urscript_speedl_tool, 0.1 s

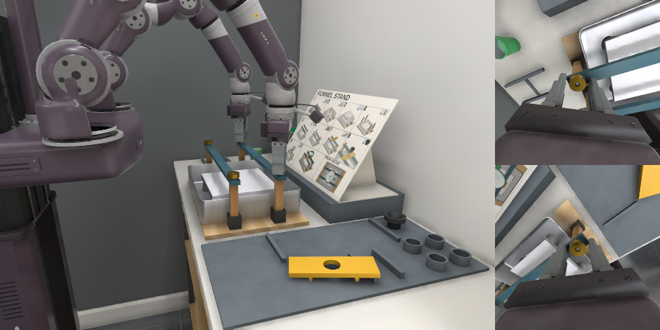R 79 242 767, 0 100 1, -21 1 -98, 43. L -24 241 1122, 1 100 0, -23 1 -97, 42. Base. Camera 406, 0 30 96, 100 1 0

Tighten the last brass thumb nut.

speedl(in_tool([0.000, 0.000, 0.000, -0.01, -0.02, -1.12]), a=5) # right
rq_move(139) # right
speedl(in_tool([0.000, 0.000, 0.000, 0.01, -0.01, -1.12]), a=5) # left
rq_move(140) # left
set_base([0.000, 0.000, 0.00])
